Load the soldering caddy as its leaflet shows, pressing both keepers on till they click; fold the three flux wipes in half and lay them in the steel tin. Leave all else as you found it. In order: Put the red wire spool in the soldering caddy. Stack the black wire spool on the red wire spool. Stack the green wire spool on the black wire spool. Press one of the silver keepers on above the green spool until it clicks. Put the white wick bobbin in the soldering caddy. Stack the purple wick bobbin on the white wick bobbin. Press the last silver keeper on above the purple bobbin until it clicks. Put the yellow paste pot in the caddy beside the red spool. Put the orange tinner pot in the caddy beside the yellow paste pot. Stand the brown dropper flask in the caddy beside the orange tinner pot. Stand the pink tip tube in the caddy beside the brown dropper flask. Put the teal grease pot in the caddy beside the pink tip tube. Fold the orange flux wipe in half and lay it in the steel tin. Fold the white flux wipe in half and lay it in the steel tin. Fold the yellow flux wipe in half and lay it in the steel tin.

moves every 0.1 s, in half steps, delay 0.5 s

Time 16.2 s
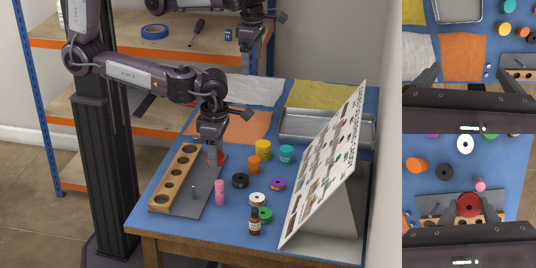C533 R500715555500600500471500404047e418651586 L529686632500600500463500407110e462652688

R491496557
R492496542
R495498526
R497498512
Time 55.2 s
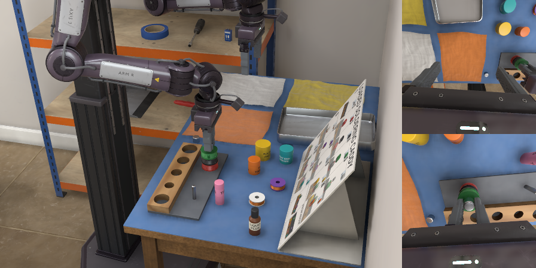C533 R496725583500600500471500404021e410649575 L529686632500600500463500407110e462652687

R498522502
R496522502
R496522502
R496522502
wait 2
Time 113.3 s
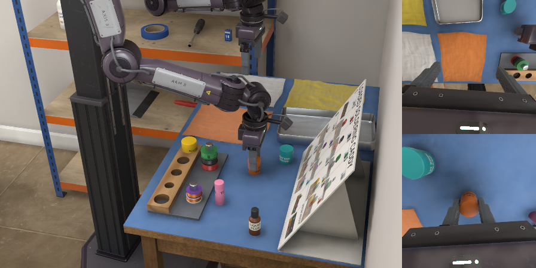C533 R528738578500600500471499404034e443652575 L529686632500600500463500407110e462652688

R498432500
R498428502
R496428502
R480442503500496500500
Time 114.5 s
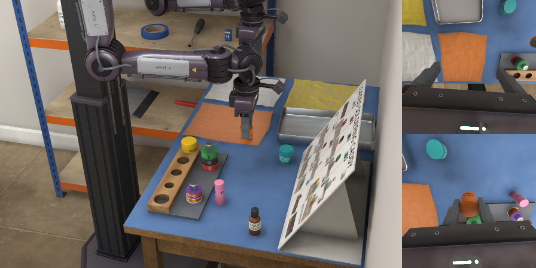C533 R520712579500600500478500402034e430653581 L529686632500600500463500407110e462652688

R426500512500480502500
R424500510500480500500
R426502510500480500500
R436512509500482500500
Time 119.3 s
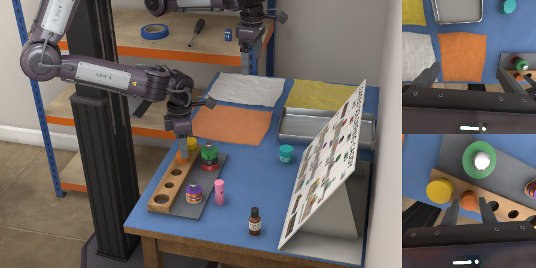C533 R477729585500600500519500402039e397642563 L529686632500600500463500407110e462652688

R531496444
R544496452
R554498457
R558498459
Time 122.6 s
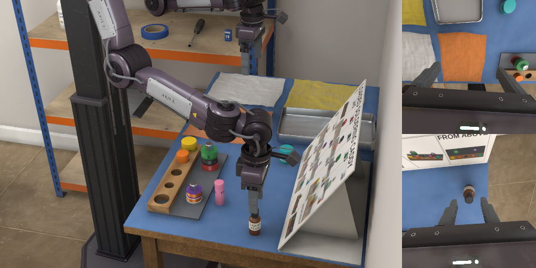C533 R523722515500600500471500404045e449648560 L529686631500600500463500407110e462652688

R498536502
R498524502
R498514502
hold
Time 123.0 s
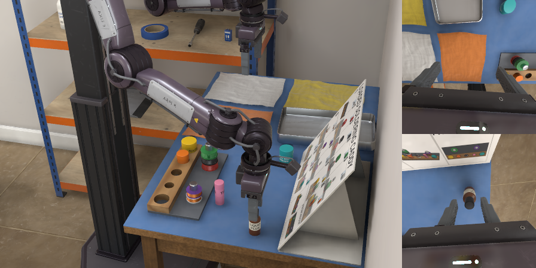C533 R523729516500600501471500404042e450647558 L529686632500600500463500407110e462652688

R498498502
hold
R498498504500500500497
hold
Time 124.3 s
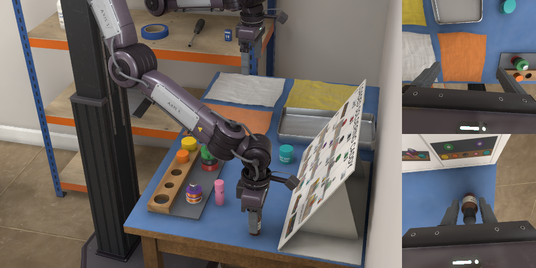C533 R523738516500600500471500404039e453645555 L529686631500600500463500407110e462652688

R498496502500500500497
hold
R500498502500500500497
hold
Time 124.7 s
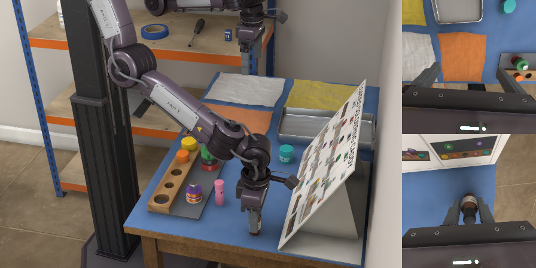C533 R523738516500600500471500404033e452645556 L529686632500600500463500407110e462652688

hold
hold
hold
hold
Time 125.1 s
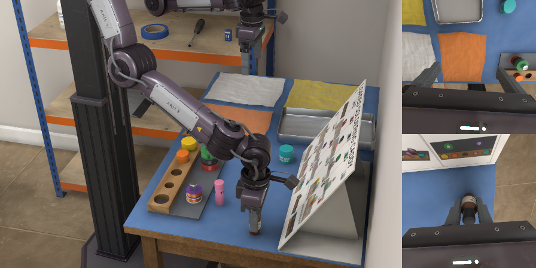C533 R523738516500600500471500404028e452645556 L529686631500600500463500407110e462652688

hold
R498496504
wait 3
R498490502
R498482502
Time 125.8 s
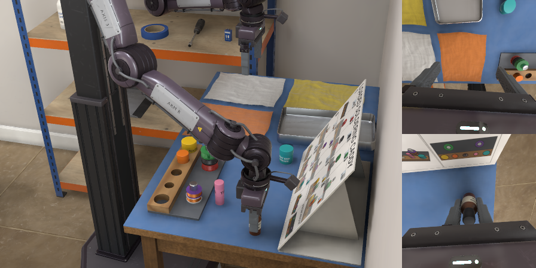C533 R523738516500600500471500404028e452645555 L529686631500600500463500407110e462652688

R498468502
R498454502
R498440502
R498432504
R495436514
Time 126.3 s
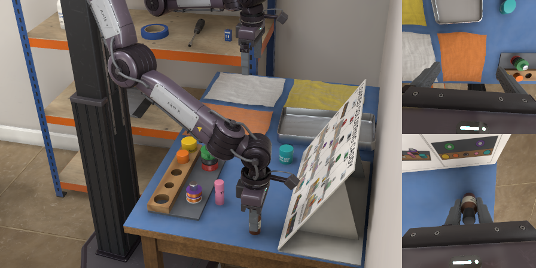C533 R523738516500600500471500404028e452646556 L529686631500600500463500407110e462652688

R489446527
R482470547
R477490565
R471498573
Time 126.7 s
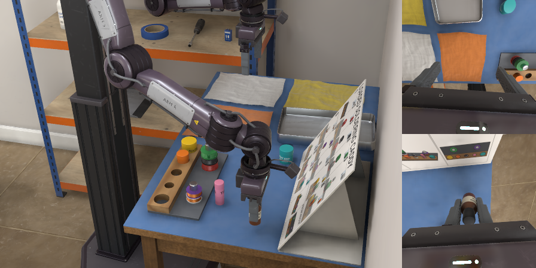C533 R523728516500600500471500404028e449647558 L529686631500600500463500407110e462652688

R472498575
R474498575
R473500573
R473500573
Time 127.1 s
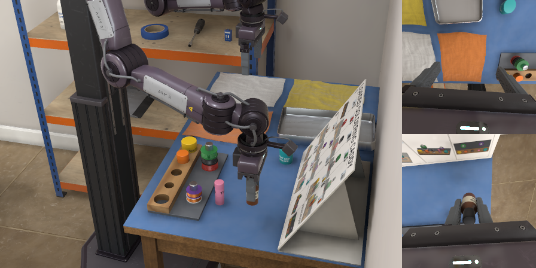C533 R521717521500600500471500404028e445650566 L529686631500600500463500407110e462652688

R471500573
R469500570
R463498562
R448498549
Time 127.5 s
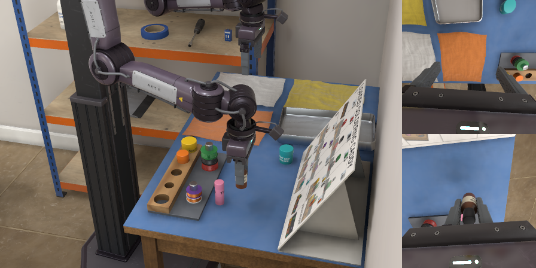C533 R515717537500600500471500404028e436653575 L529686632500600500463500407110e462652688

R436500535
R427500530
R425500528
R427500528
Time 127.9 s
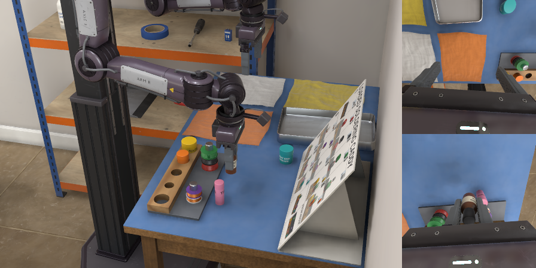C533 R509717553500600500471500404028e426653581 L529686632500600500463500407110e462652688

R427500528
R429500529
R431502527e437466481
R449520520e456474464
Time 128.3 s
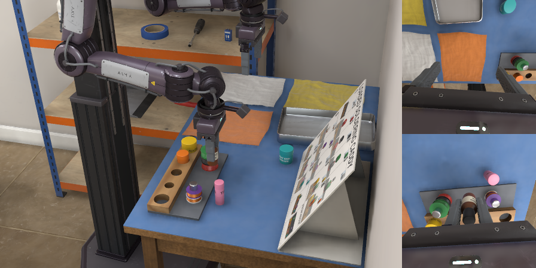C533 R496717562500600500471500404028e411650585 L529686632500600500463500407110e462652688

R469540514e478486459
R484548505
R494544502
R498532502
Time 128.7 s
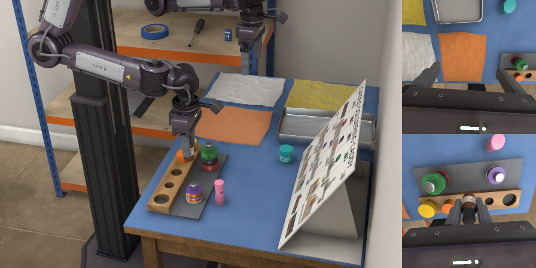C533 R481717568500600500471500404028e396644586 L529686632500600500463500407110e462652688

R498518502
hold
R498500502
hold
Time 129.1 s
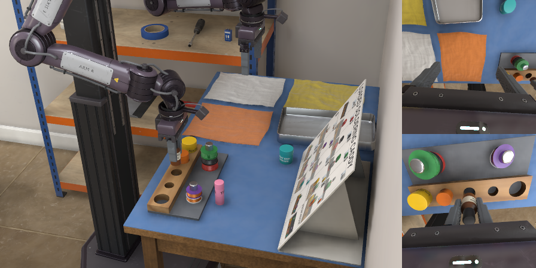C533 R473725571500600500471500404028e389640578 L529686632500600500463500407110e462652687

hold
hold
hold
R500500502
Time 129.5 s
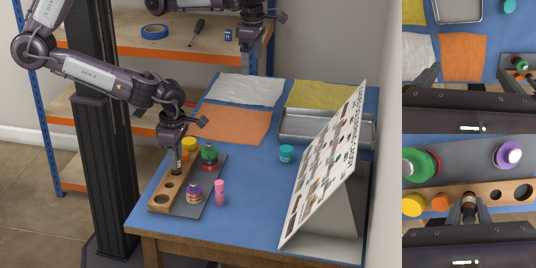C533 R473730571500600500471500404028e390640575 L529686632500600500463500407110e462652688

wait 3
R498500500
R498502500
R498504500
R498504502
R500506502
R500508502
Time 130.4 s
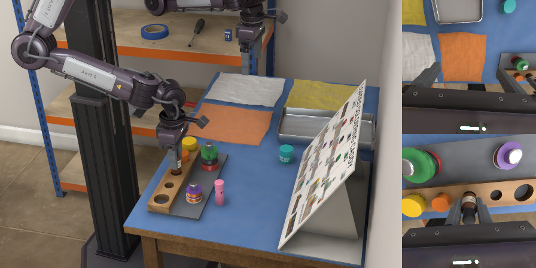C533 R473730571500600500471500404028e391640575 L529686632500600500463500407110e462652688

R498510500
R498512500
R498512500
R498512502
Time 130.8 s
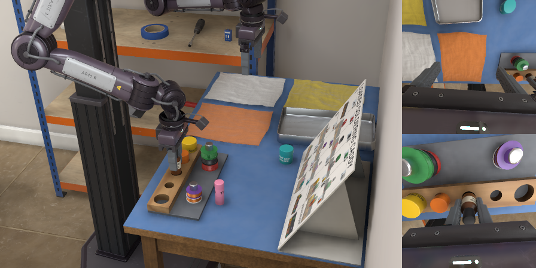C533 R473731571500600500471500404028e391640575 L529686632500600500463500407110e462652688

R498510502
R500506502
hold
hold
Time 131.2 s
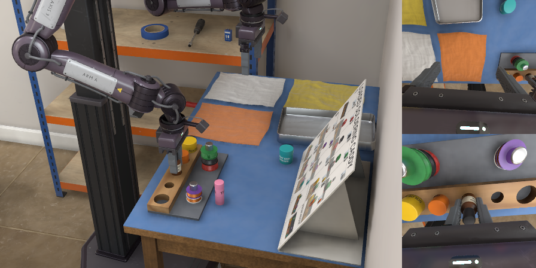C533 R473733571500600500471500404028e392641574 L529686632500600500463500407110e462652688

hold
R498500502500500500509
hold
hold
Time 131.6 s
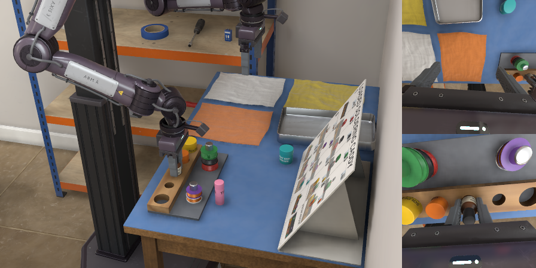C533 R473736571500600500471500404028e392641573 L529686632500600500463500407110e462652688

hold
hold
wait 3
R498490500
R498482500
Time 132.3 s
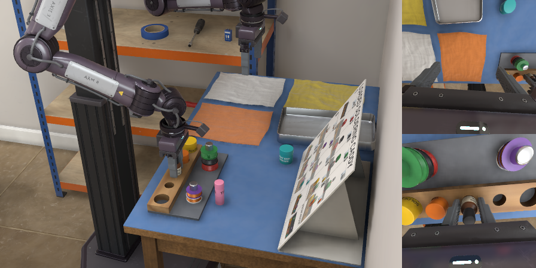C533 R473736571500600500471500404037e393641573 L529686632500600500463500407110e462652688

R498468502
R500454502
R500442500
R502440498
R516452489
R529468479
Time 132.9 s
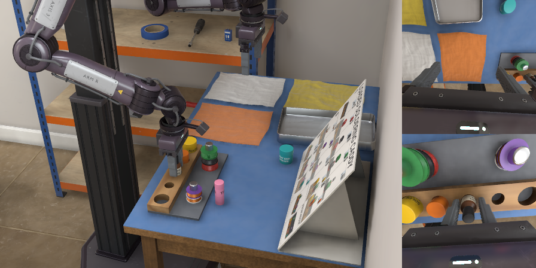C533 R473734571500600500471500404037e392641573 L529686632500600500463500407110e462652688

R540484466
R548494458
R552498455
R552498457498500500503
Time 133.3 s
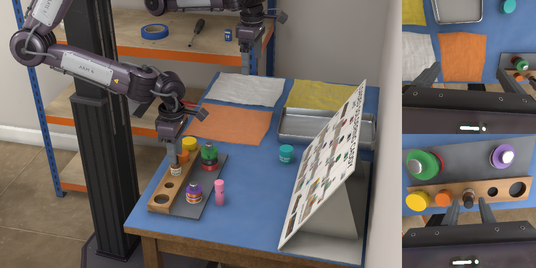C533 R473724571500600500471500404037e389640580 L529686632500600500463500407110e462652688

R550498458
R550498456
R550500458
R548502458
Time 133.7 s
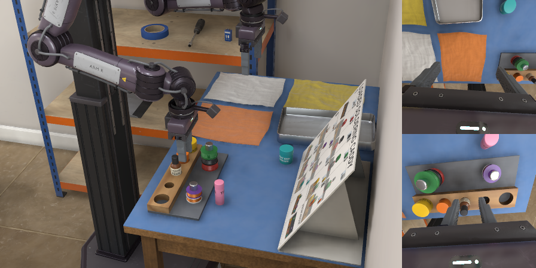C533 R482718563500600500471500404037e399645587 L529686632500600500463500407110e462652687

R538508466
R525514477
R512516489
R500514498
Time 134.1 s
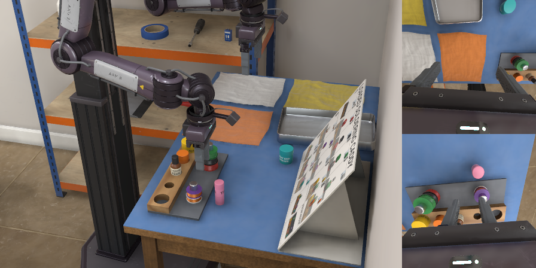C533 R493718553500600500471500404037e413650586 L529686632500600500463500407110e462652688

R498508502
hold
hold
hold
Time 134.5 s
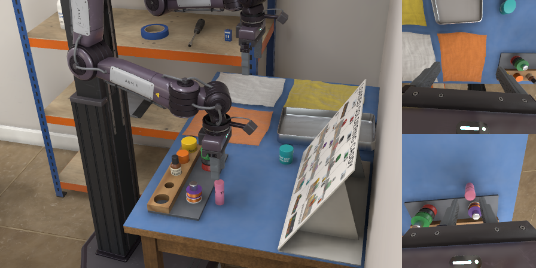C533 R502720546500600500471500404040e422652581 L529686632500600500463500407110e462652688

R498502502
R498508502
R498516502
R500524500500500500497
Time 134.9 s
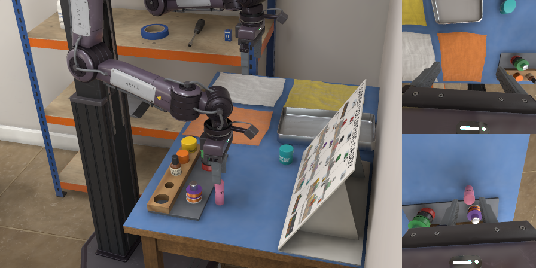C533 R502723545500600500471500404040e422652579 L529686632500600500463500407110e462652688

R498534500
R498540502
R498536502
R498530500
R498520502
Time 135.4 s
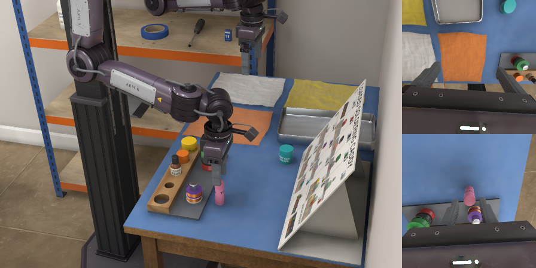C533 R502725545500600500471500404040e422652578 L529686632500600500463500407110e462652688

R500510502
hold
R498500502
R498500502500500498497
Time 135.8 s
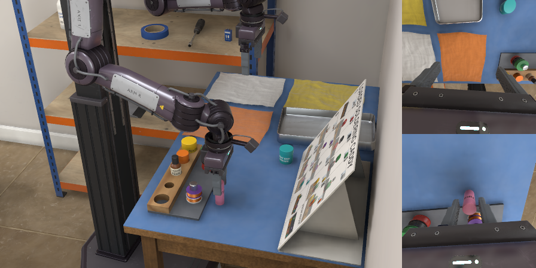C533 R502733545499600500471500404037e423652573 L529686632500600500463500407110e462652688

hold
hold
hold
hold
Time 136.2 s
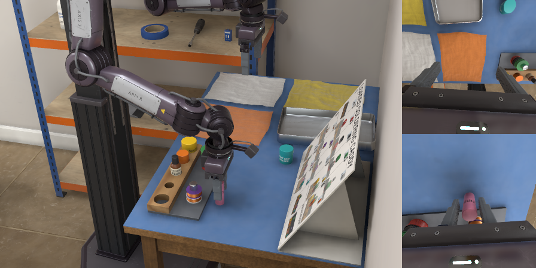C533 R502736545500600500471500404037e423652572 L529686632500600500463500407110e462652688

R498498502500500500497
hold
R498498500500500500497
hold
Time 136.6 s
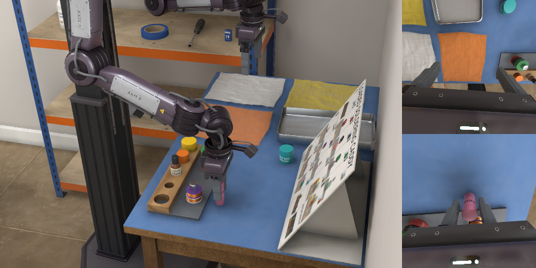C533 R502736545500600500471500404037e423652572 L529686632500600500463500407110e462652688

R500498502500500500497
hold
R500498502500500500497
hold
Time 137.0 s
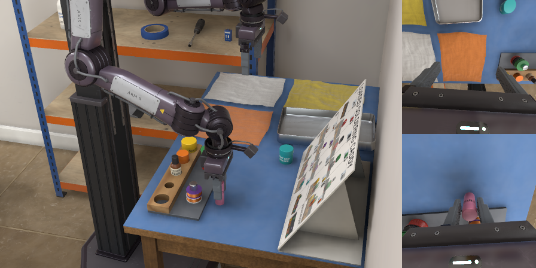C533 R502736545500600500471500404031e423652572 L529686632500600500463500407110e462652688

hold
hold
hold
R498492502
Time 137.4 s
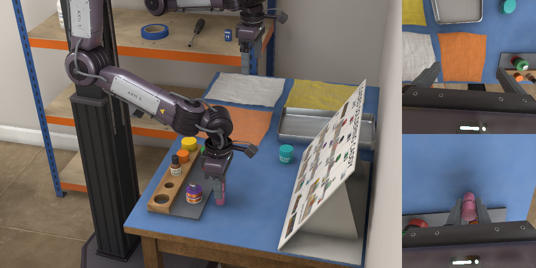C533 R502736545500600500471500404025e423652572 L529686632500600500463500407110e462652688

R498484502
R498472502
R498460500
R498446502
R498436502
R492436504
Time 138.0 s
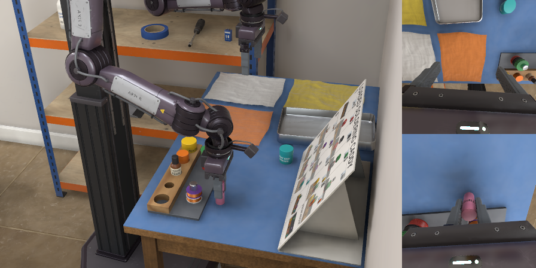C533 R502736545500600500471500404024e423652572 L529686632500600500463500407110e462652688

R482444507
R461466514
R441486519
R431496523
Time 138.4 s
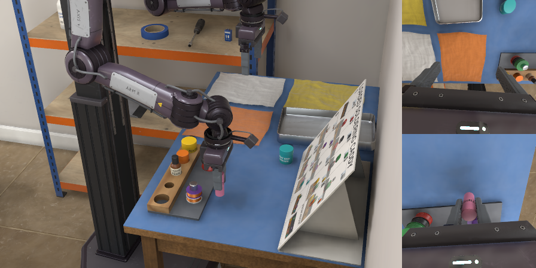C533 R502727545500600500471500404024e422652577 L529686632500600500463500407110e462652688

R429498523
R429500523
R431500525
R433502525
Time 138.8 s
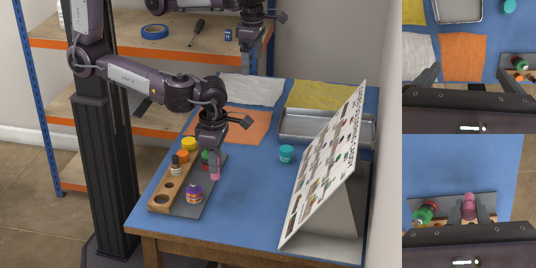C533 R498716547500600500471500404024e420652586 L529686632500600500463500407110e462652688

R437506521
R453522516
R472540509e466488456
R488546505
